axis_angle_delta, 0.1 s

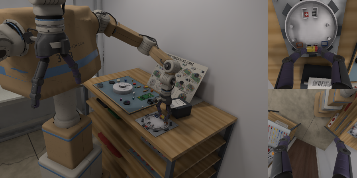R 291 -288 464, 0 0 -100, 0 100 0, 126, tips 0 -74 146, 0 74 147. L 404 358 39, 0 1 -100, -88 47 0, 28, tips 0 22 146, 0 -22 146. Base. Camera 657 -624 707, -37 81 -45, 90 44 5

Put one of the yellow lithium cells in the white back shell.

right position: 0.0 0.0 0.0; index: 0.0 0.0 0.0
left position: 0.0 0.0 -0.6; rotation: -0.39 -0.71 -0.58 0.1; gripper: 1.3; thumb: 0.0 -1.4 -0.5; index: 0.0 2.2 -0.8
base: 0.0 0.0 0.0
